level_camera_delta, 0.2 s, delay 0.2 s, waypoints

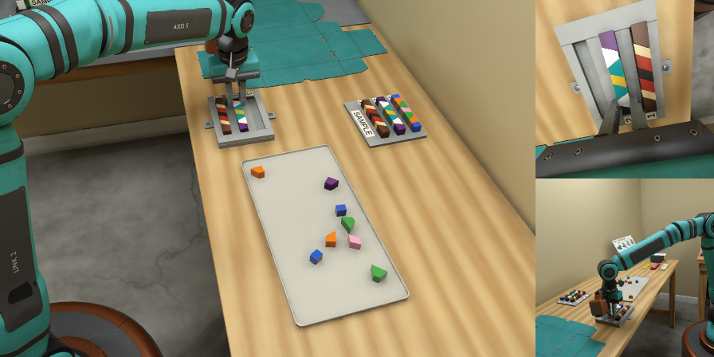R -79 724 947, 0 100 0, -97 0 -23, 18. Camera 758, 0 73 69, 100 0 0

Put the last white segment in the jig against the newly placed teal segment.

R500501500500500500508
